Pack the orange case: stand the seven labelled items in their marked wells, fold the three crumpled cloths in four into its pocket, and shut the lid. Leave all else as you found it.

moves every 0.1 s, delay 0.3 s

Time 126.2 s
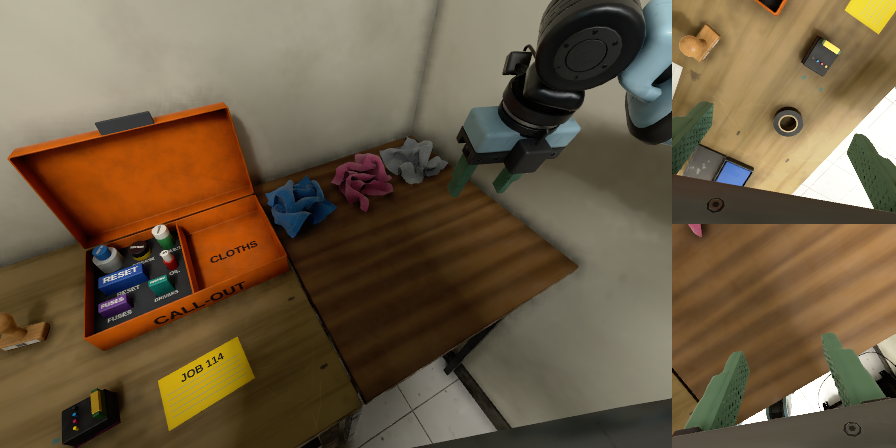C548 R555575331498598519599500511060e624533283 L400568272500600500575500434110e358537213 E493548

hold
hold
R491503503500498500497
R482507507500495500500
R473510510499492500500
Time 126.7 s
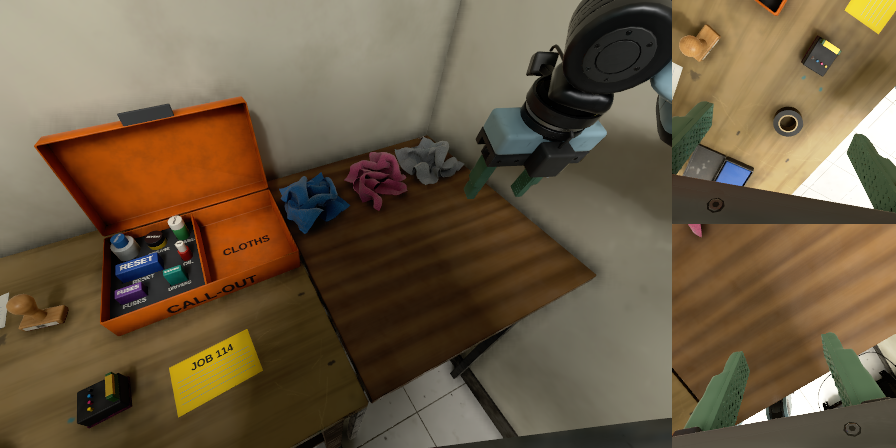C549 R558575329498598519600500508060e626533279 L402568276500600500573500432110e357537218 E494549

R467511512499491499497
R464513513499491499500
R463513514500490500497e471501521
R463514514500490500500
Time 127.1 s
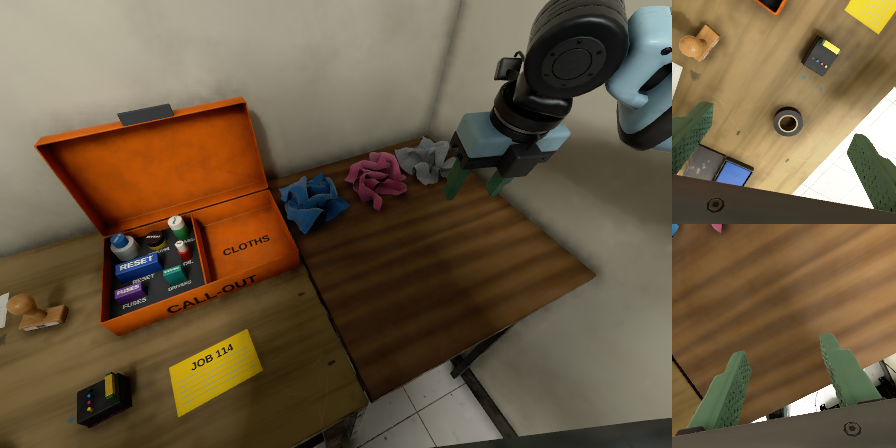C549 R549579332497598518599500517054e621533284 L402568276500600500573500432110e357537218 E494549

R463513514500490500497
R462513513499490500500
R463513514499490500497
R463513514500490500500
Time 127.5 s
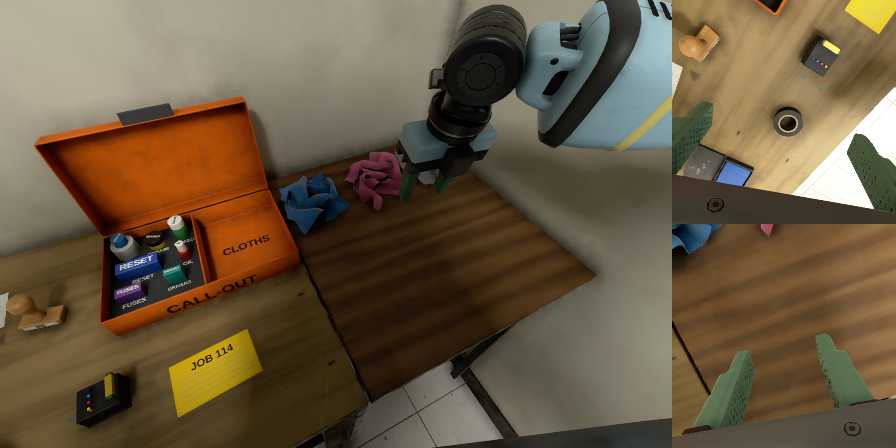C549 R533584338495599516595499531048e608534294 L402568275500600500573500432110e357537218 E494549

R463513514500490500497e464504512
R463513513500490500500
R463513513500490500497
R463514513500490499500
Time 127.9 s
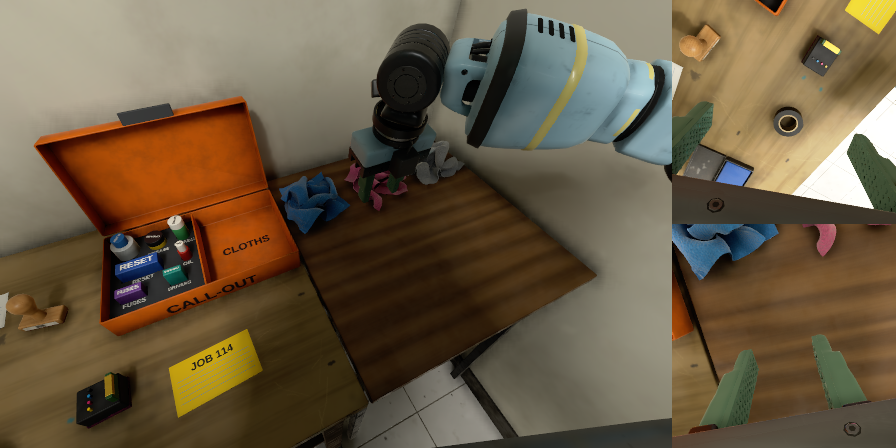C549 R517590344493599514589500545042e592538301 L402568275500600500573500432110e357537218 E494549

R464514514500491499497
R466518512500492500500
R469523510500494500497
R477526507500496500500
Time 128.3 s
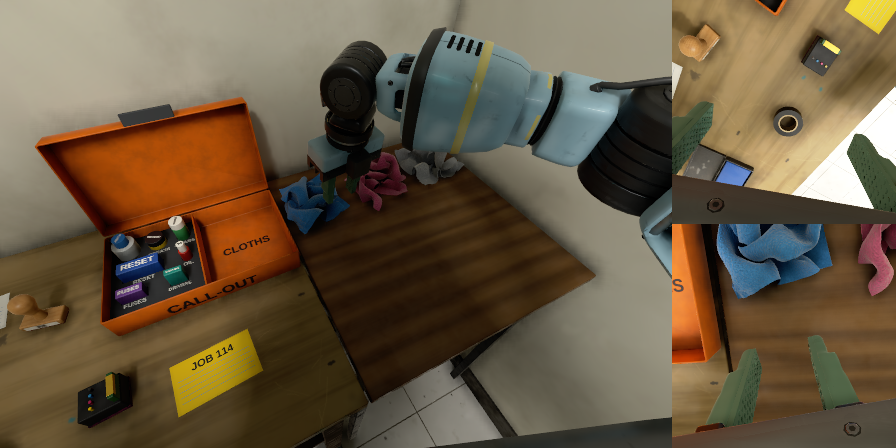C549 R500596350492599512581500558036e575541305 L402568276500600500573500432110e357537218 E494549

R484526504
R490521502e489508498
R493515501
R497507500
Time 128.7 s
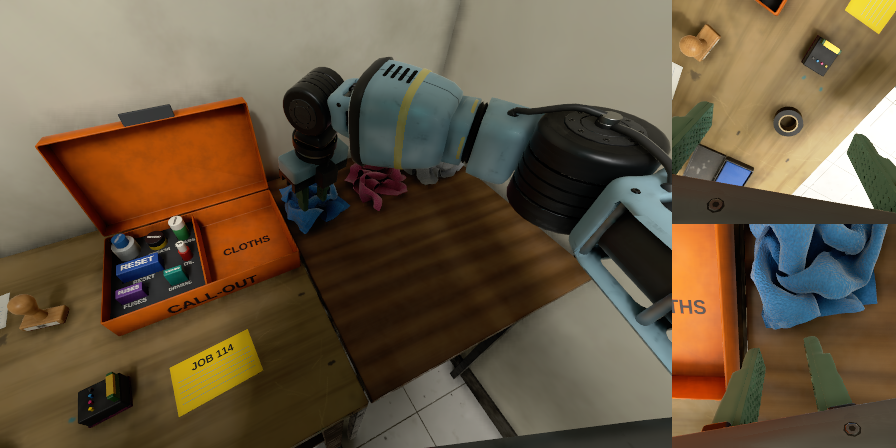C549 R488607353491599510576500565033e560547306 L402568276500600500573500432110e357537218 E494549

R499502500500499500500
R500500500
hold
hold
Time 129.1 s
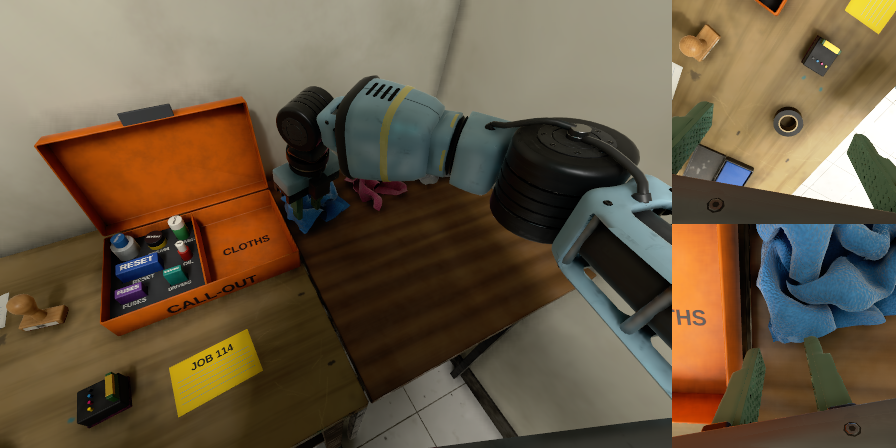C549 R486612354491599510576500565033e555550305 L402568276500600500573500432110e357537218 E494549

hold
R499505501
R498510501
R497516501
R496518502
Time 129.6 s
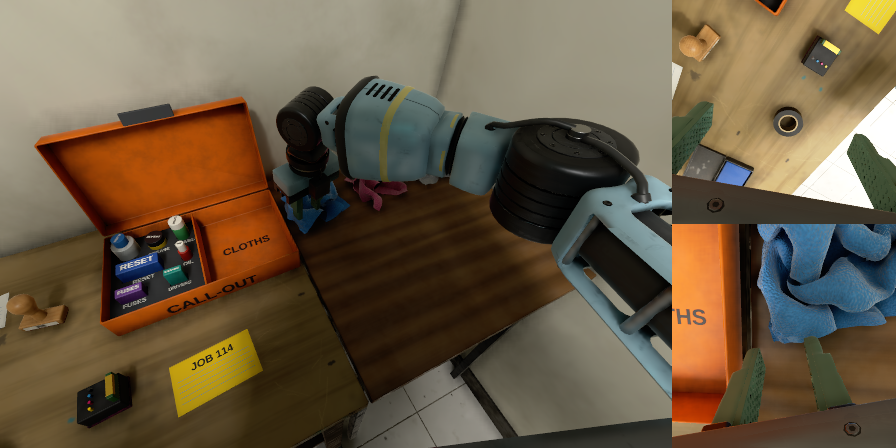C549 R486612354491599510576500565033e555550305 L402568276500600500573500432110e357537218 E494549

R497516501
R498510500
hold
R500501500
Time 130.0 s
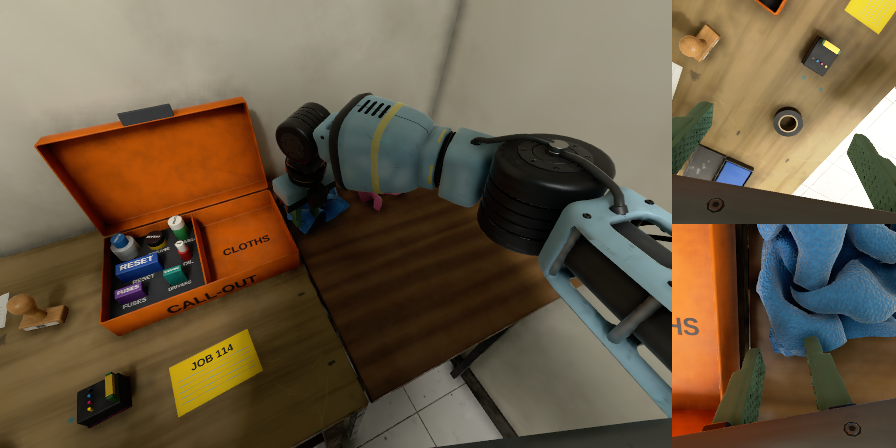C549 R484619354491599510576500565033e553554304 L402568276500600500573500432110e357537218 E494549

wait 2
R500501501501501500500
R500503501
R500504500
R500505500
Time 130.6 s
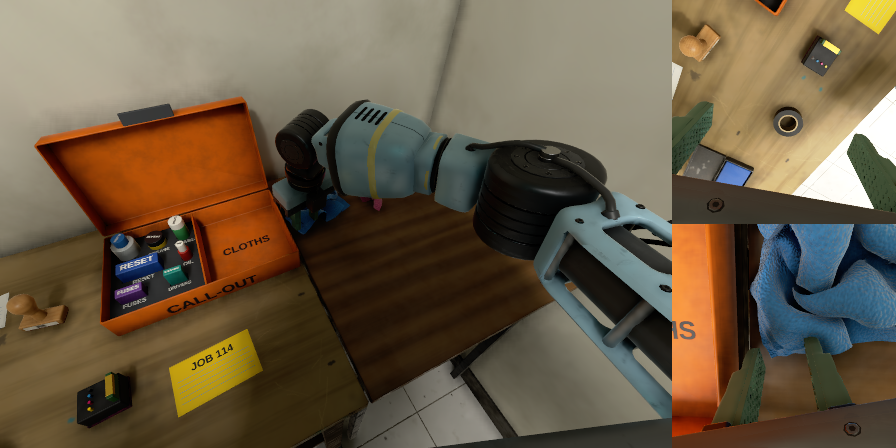C549 R484620354491599510576500565033e552555304 L402568276500600500573500432110e357537218 E494549

R500505500
R501505500
R501504500
R500504500
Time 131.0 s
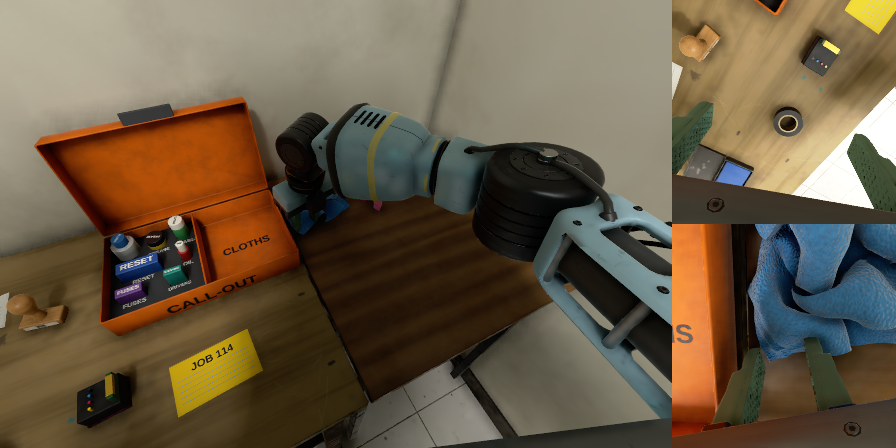C549 R484622354491599511576500564033e552556304 L402568276500600500573500432110e357537218 E494549

R500505500
R500505500
R500505500
R500505500
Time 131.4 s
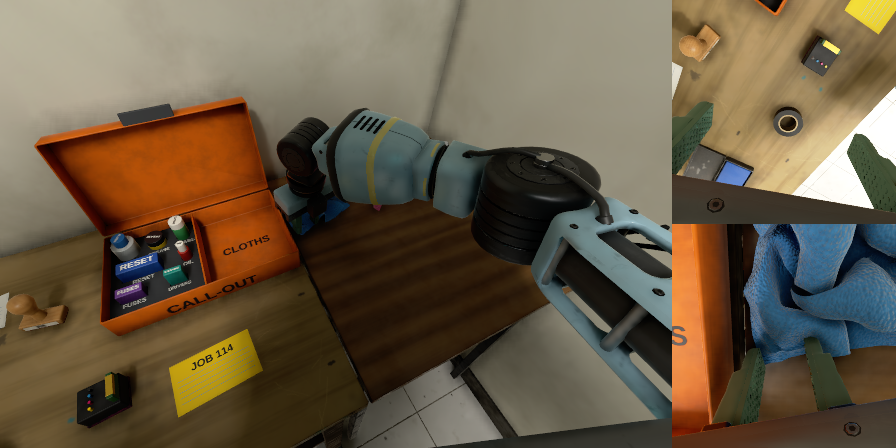C549 R484624354491599511576500564033e551557304 L402568276500600500573500432110e357537218 E494549

R500505500
R500504500500500500497
R500500500500500500508
hold
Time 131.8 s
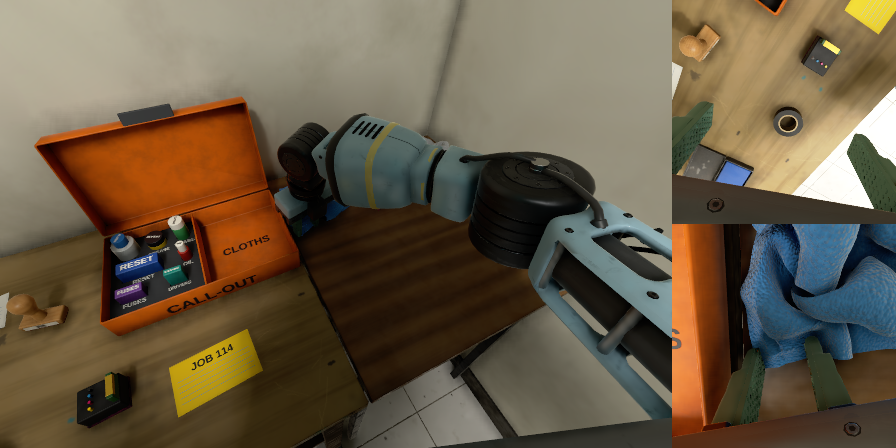C549 R484626354491599511576500564033e551559303 L402568276500600500573500432110e357537218 E494549

hold
hold
hold
hold
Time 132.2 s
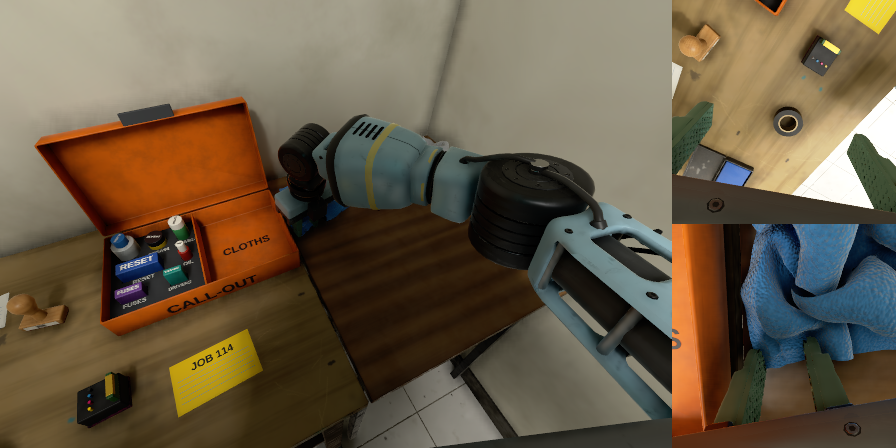C549 R484626354491599511576500564031e551559303 L402568276500600500573500432110e357537218 E494549

R500500500500500500493
R500501500
R500502500
hold
R500503500500500500493
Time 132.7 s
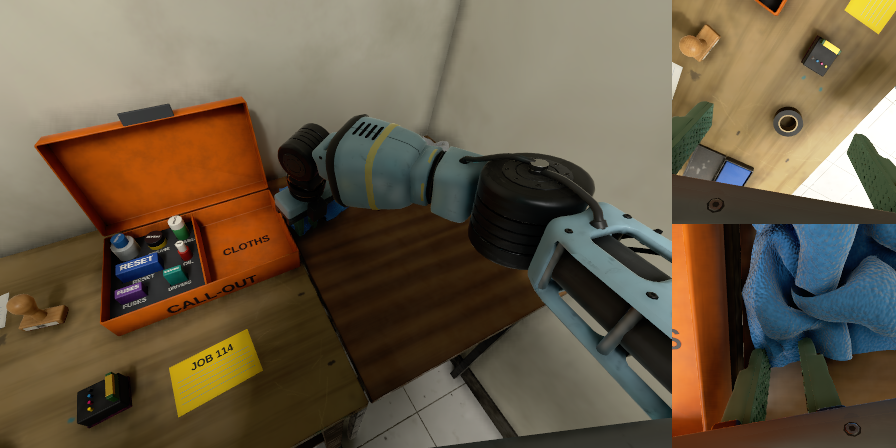C549 R484626354491599511576500564024e551559303 L402568276500600500573500432110e357537218 E494549

hold
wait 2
R500503501500500500493
hold
hold
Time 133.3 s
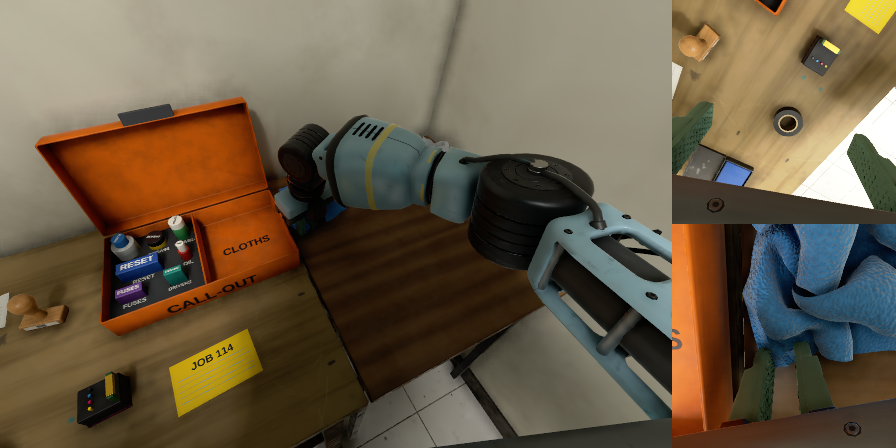C549 R484626355491599511576500564018e551559303 L402568276500600500573500432110e357537218 E494549

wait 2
R501502500
hold
R500503500
hold
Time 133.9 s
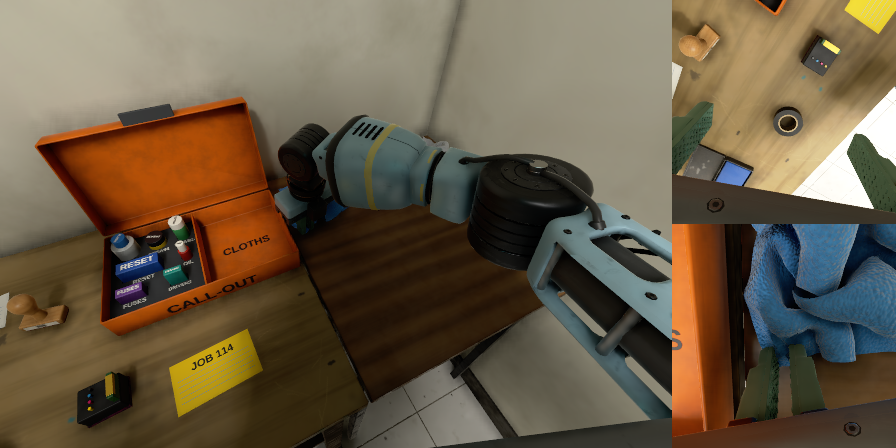C549 R484626355490599511576500565011e551559303 L402568276500600500573500432110e357537218 E494549

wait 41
R501503500500500500496
hold
R501503501500500499497
hold
R500503500
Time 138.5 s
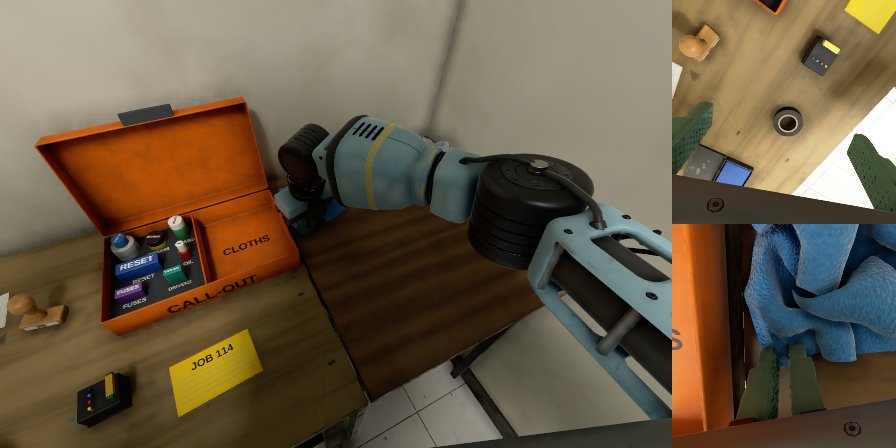C549 R484626355490599511576500565004e551559303 L402568276500600500573500432110e357537218 E494549

hold
hold
hold
hold
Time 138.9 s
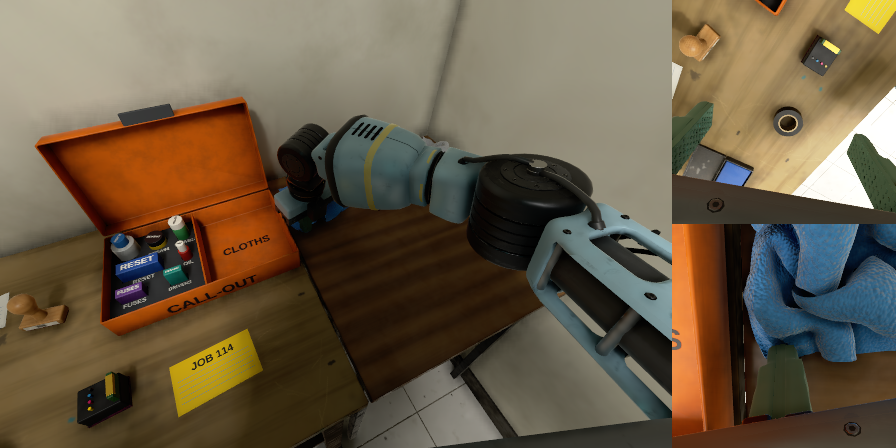C549 R484626355491599511576500565000e551559303 L402568276500600500573500432110e357537218 E494549

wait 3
R501497499
R503493498
R505487498500499501500
R506483496
R508482493500498500500
R510483491
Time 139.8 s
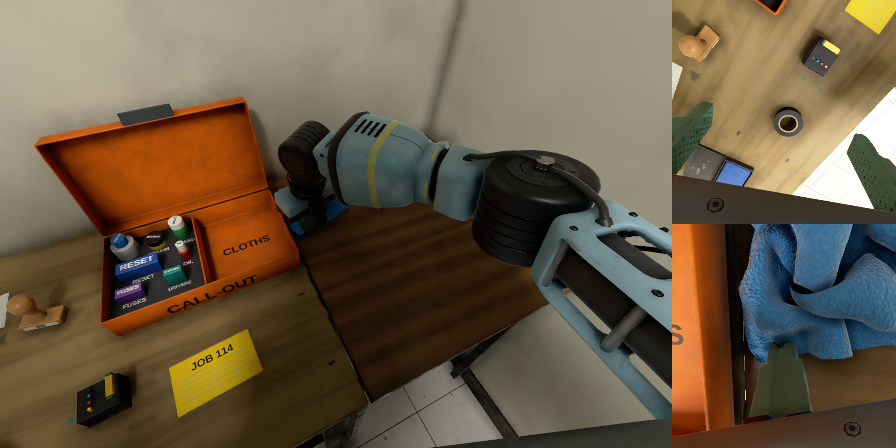C549 R485624354491599511576500565000e552558303 L402568276500600500573500432110e357537217 E494549

R512485490499497500500
R512488489499496500500
R511490489499497500500
R510491491500497500500
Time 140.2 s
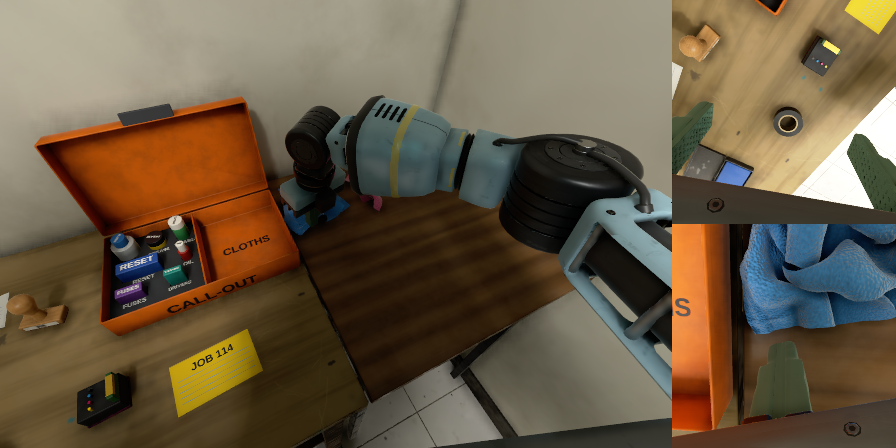C549 R489617351490599511575500567000e559554305 L402568276500600500573500432110e357537218 E494549

R508493493
R506495495499498500500
R502498497499499500500
hold
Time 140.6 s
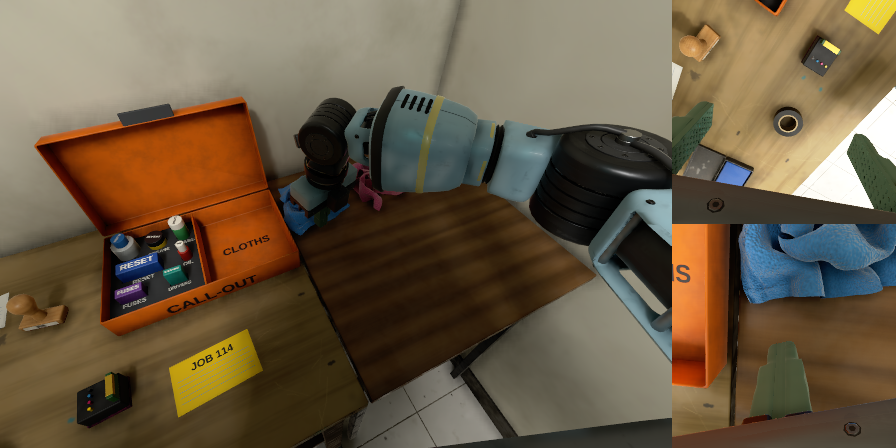C549 R493612347490599511571500570000e567552305 L402568276500600500573500432110e357537218 E494549

R500500500
hold
R500500500500500500540
R500500500500500500540
R500500500500500500540
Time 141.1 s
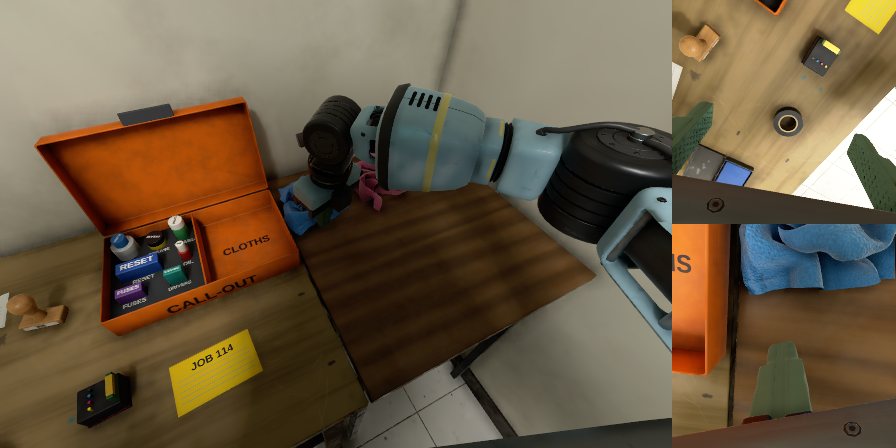C549 R494611346490599510570500571000e570551305 L402568276500600500573500432110e357537218 E494549

R500500500500500500534
hold
hold
hold
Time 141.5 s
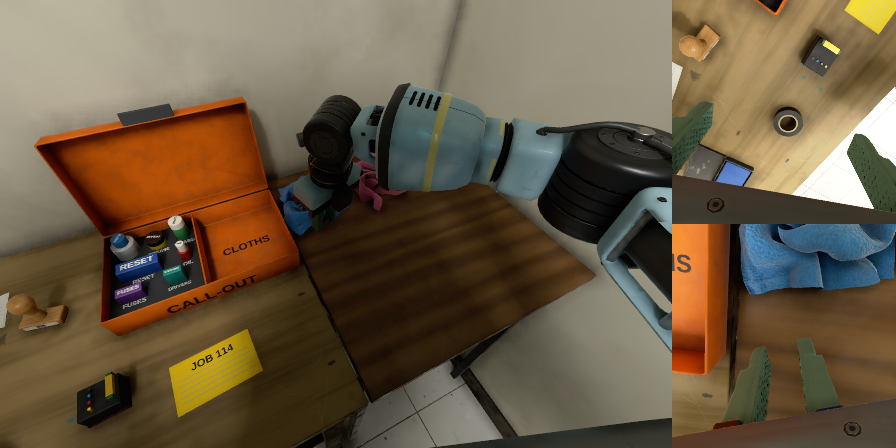C549 R494611346490599510570500571031e570551305 L402568276500600500573500432110e357537218 E494549

hold
R499501502500503500493e496496501
R497501504500507500500
R495500505500510500500
R494501505499513499493
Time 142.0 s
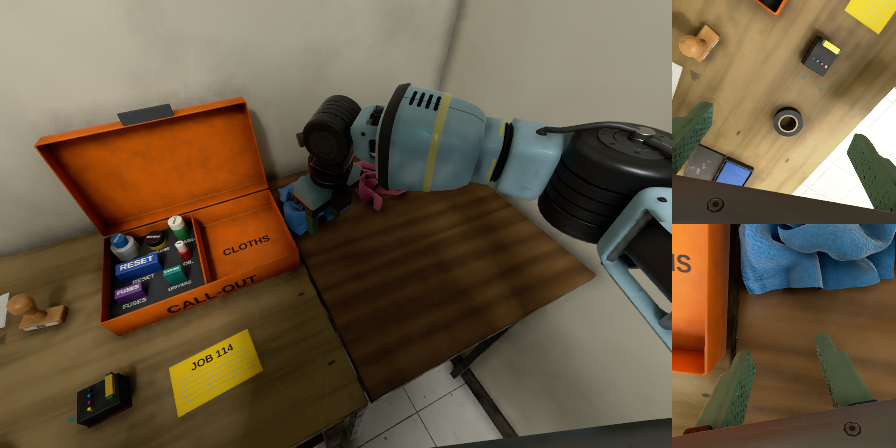C549 R494611346490599510570500571050e570551305 L402568276500600500573500432110e357537218 E494549

R494501506499514499500
R494501507499514500500
R494501507499514500500
R494501506500515500500
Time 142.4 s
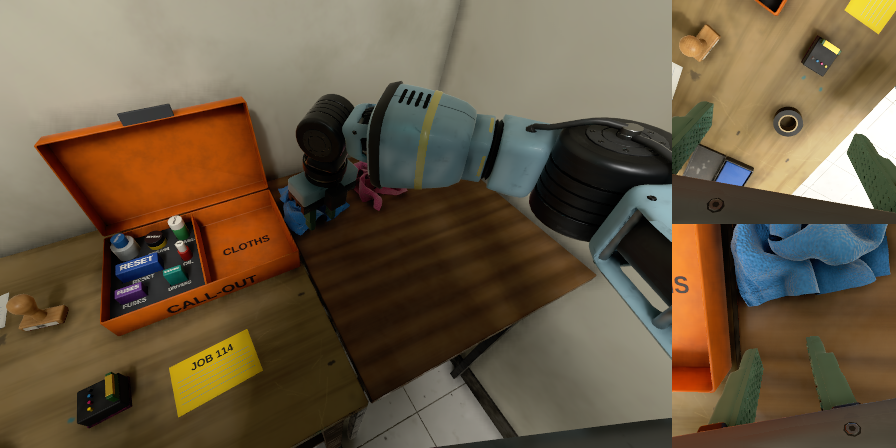C549 R493612348492599510580500560036e566550306 L402568276500600500573500432110e357537218 E494549

R494501506500515500500
R493501506499514500497
R493501507499514500500
R493501507499514499500
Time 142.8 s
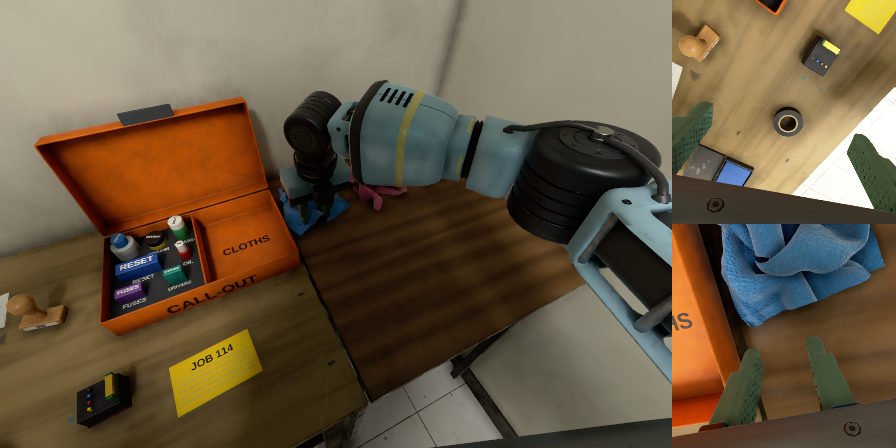C549 R490612350494599511591501542036e560551305 L402568276500600500573500432110e357537218 E494549

R494502507500514499500
R493502507500514500500
R492505508499514500500
R492508508499514500500
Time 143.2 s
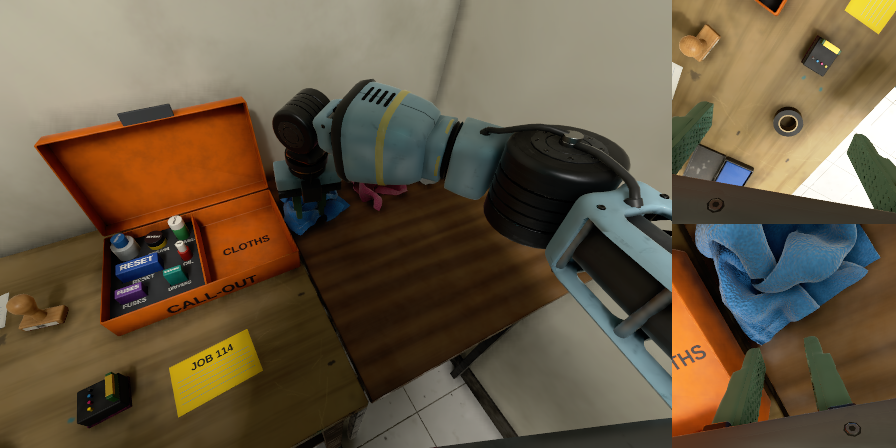C549 R487612353497599510598501521033e553552305 L402568276500600500573500432110e357537218 E494549

R493512506500511500500
R496513505501508500500
R498512503
R499509502500501499500
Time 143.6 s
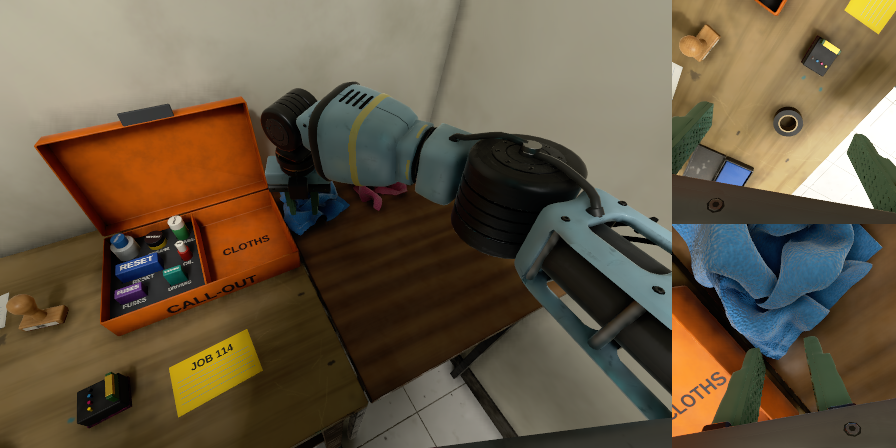C549 R484615356500600509600500500033e544553302 L402568276500600500573500432110e357537218 E494549

R499505501
hold
hold
hold
